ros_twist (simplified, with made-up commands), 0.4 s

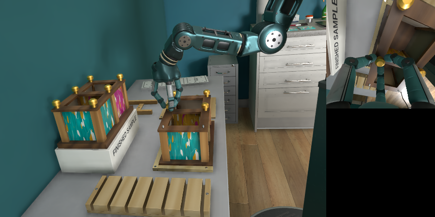R 244 430 157, 0 0 -100, -69 -72 0, 23, tips 0 -21 153, 16 9 152, -17 10 153. Base. Camera -560 734 525, 86 -30 -40, -37 -92 -11

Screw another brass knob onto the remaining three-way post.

twist: {linear: {x: -0.002, y: 0.002, z: 0.001}, angular: {x: 0.00, y: 0.01, z: -2.08}}
gripper: {position: 0.005}
thumb: {thumb_x: 0.000, thumb_y: 0.025, thumb_z: -0.009}
index: {index_x: -0.030, index_y: -0.016, index_z: -0.015}
middle: {middle_x: 0.028, middle_y: -0.018, middle_z: -0.016}
cmd_vel: {linear: {x: 0.000, y: 0.000}, angular: {z: 0.000}}
